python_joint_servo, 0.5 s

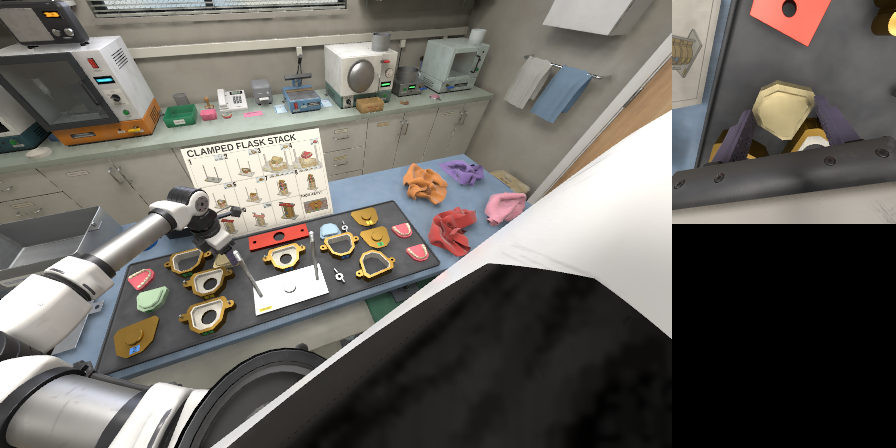R joints -54 93 99 103 88 81 18, 741 23 34, -1 -1 -100, -92 -40 1, 69. Torso joints 671. Base. Camera 235 -44 611, 55 -37 -75, -56 -83 0
arm.servo_j([-0.937, 1.621, 1.724, 1.792, 1.544, 1.409, 0.315])
arm.gripper.move(0.069)
torso.move(0.671)
base.move(0.000, 0.000, 0.000)

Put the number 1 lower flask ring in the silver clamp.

arm.servo_j([-0.936, 1.625, 1.720, 1.792, 1.540, 1.412, 0.314])
arm.gripper.move(0.053)
